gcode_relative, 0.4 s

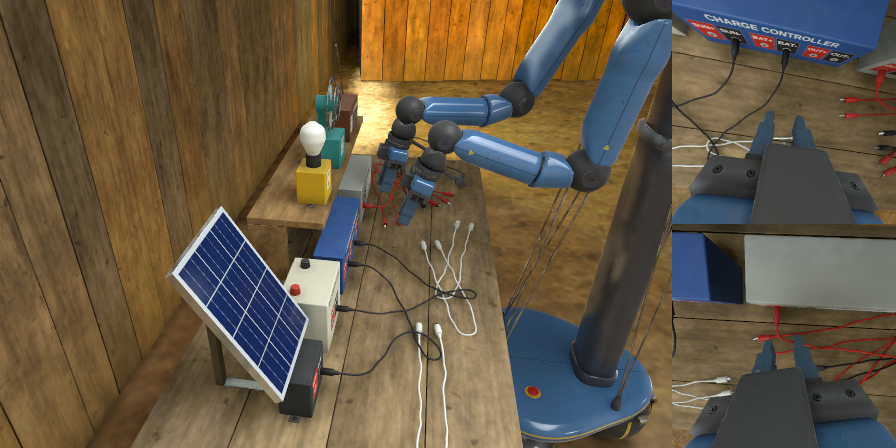R 579 18 103, 26 6 -96, 23 -97 0, 28. L 511 222 124, 34 0 -94, 0 -100 0, 28. Base. Camera 483 1347 769, 15 -84 -51, -99 -17 -1

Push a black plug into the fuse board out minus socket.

T1 G91 G1 X-32.9 Y-24.7 Z4.7 A-0.1 B0.4 C23.8 S28.0
